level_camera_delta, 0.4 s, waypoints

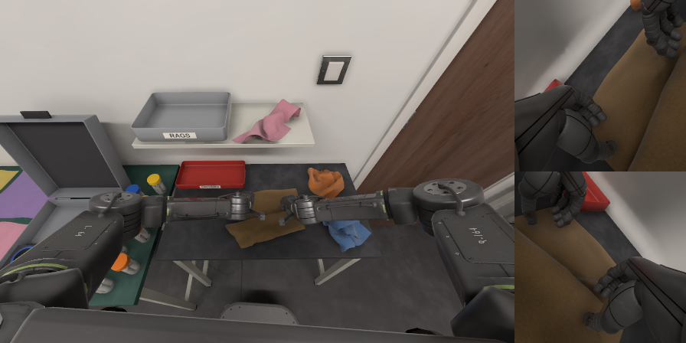R 114 685 346, 0 100 -3, -27 3 96, 30, tips 13 18 104, 18 60 106, 3 61 105, -10 61 102, -23 62 92. L -30 690 367, 0 100 0, -20 0 -98, 29, tips 13 -18 104, 17 -60 105, 3 -60 105, -10 -61 103, -23 -63 92. Base. Camera 707, 0 78 63, 100 0 0

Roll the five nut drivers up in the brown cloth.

R500506501500500500501t500500500i500499500m500500500r500499500l500500500 L500505500500500500500t500500500m500500500l500500500 B500500500
